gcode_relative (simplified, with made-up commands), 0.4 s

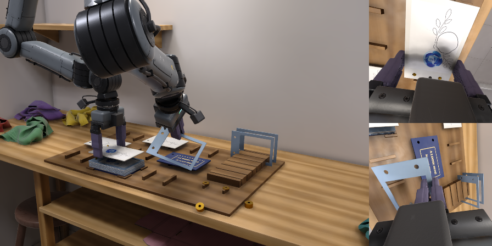R 288 -100 142, 41 46 -79, 74 34 59, 8. L 152 75 67, 0 0 -100, -89 -46 0, 91. Base. Camera -214 -990 452, 49 83 -27, 86 -51 0

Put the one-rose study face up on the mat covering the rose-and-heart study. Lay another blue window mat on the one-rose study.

T1 G91 G1 X-2.1 Y4.5 Z-1.0 A-0.7 B0.7 C0.0 S0.0
T2 G91 G1 X-0.8 Y-0.6 Z-18.7 A0.0 B0.0 C0.0 S94.0
